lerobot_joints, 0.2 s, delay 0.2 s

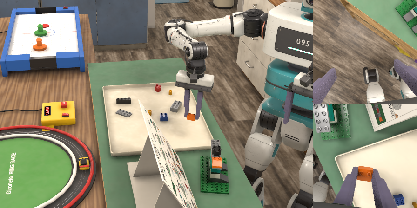R joints 73 57 -69 112 84 -100 34, 422 -267 136, 0 0 -100, 33 -94 0, 30. L joints 107 39 -89 108 -74 97 -110, 414 151 253, 0 0 -100, 0 -100 0, 128. Torso joints 330. Base. Camera 1664 483 1042, -69 -51 -51, -60 80 2
{"right_j1.pos": 72.7, "right_j2.pos": 57.0, "right_j3.pos": -68.7, "right_j4.pos": 112.5, "right_j5.pos": 83.7, "right_j6.pos": -99.8, "right_j7.pos": 33.9, "right_grip.pos": 24, "left_j1.pos": 106.8, "left_j2.pos": 39.4, "left_j3.pos": -88.8, "left_j4.pos": 107.7, "left_j5.pos": -74.0, "left_j6.pos": 97.3, "left_j7.pos": -110.4, "left_grip.pos": 100, "t1.pos": 330.4, "forward.pos": 0.0, "left.pos": 0.0, "turn_left.pos": 0.0}

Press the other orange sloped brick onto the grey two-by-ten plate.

{"right_j1.pos": 77.9, "right_j2.pos": 40.2, "right_j3.pos": -72.0, "right_j4.pos": 103.5, "right_j5.pos": 83.1, "right_j6.pos": -101.7, "right_j7.pos": 35.3, "right_grip.pos": 0, "left_j1.pos": 106.9, "left_j2.pos": 39.3, "left_j3.pos": -88.7, "left_j4.pos": 107.6, "left_j5.pos": -73.8, "left_j6.pos": 97.4, "left_j7.pos": -110.5, "left_grip.pos": 100, "t1.pos": 328.9, "forward.pos": 0.0, "left.pos": 0.0, "turn_left.pos": 0.0}
